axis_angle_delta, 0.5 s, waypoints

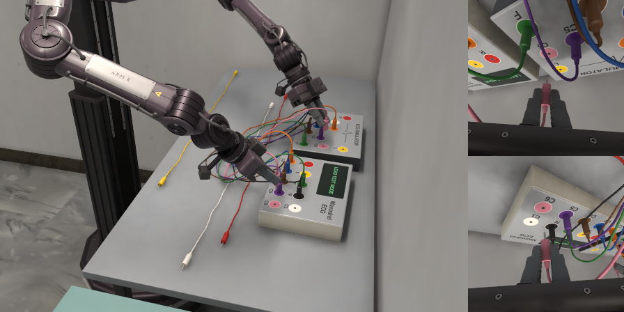R 589 -224 134, 52 48 -71, -68 73 0, 12. L 616 99 131, 66 -25 -71, 37 93 1, 11. Base. Camera 888 -1051 751, -37 76 -54, 90 43 0

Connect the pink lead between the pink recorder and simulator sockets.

right position: -0.1 -0.1 -4.2; gripper: 0.0
left position: 0.1 0.1 -3.9; gripper: 0.0
base: 0.0 0.0 0.0
